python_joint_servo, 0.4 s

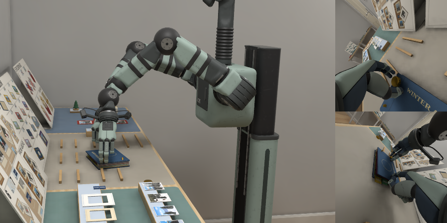R joints 114 10 43 92 -2 -7 -67, 522 80 16, 8 20 -98, 34 92 22, 0, tips 28 66 79, 25 92 102, 5 34 54, -8 31 49. L joints 130 -5 15 91 55 -31 66, 529 260 35, 0 0 -100, -9 -100 0, 37, tips 12 -15 105, 20 -64 106, 5 -64 105, -9 -34 55. Torso joints 607. Base. Camera 655 1667 469, -22 -96 -19, -97 22 3
right.servo_j([1.987, 0.182, 0.759, 1.599, -0.027, -0.119, -1.165])
right.gripper.move(0.000)
right.move_thumb(0.028, 0.066, 0.079)
right.move_index(0.025, 0.092, 0.102)
right.move_middle(0.005, 0.034, 0.054)
right.move_ring(-0.008, 0.031, 0.049)
left.servo_j([2.263, -0.091, 0.263, 1.585, 0.958, -0.533, 1.145])
left.gripper.move(0.037)
left.move_thumb(0.012, -0.015, 0.105)
left.move_index(0.020, -0.064, 0.106)
left.move_middle(0.005, -0.064, 0.105)
left.move_ring(-0.009, -0.034, 0.055)
torso.move(0.607)
base.move(0.000, 0.000, 0.000)

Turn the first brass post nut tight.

right.servo_j([1.983, 0.169, 0.746, 1.593, -0.002, -0.127, -1.162])
right.move_thumb(0.027, 0.067, 0.080)
right.move_index(0.022, 0.070, 0.106)
left.servo_j([2.261, -0.093, 0.262, 1.580, 0.958, -0.536, 1.143])
left.gripper.move(0.019)
left.move_thumb(0.012, -0.025, 0.105)
left.move_index(0.020, -0.055, 0.106)
left.move_middle(0.005, -0.055, 0.105)
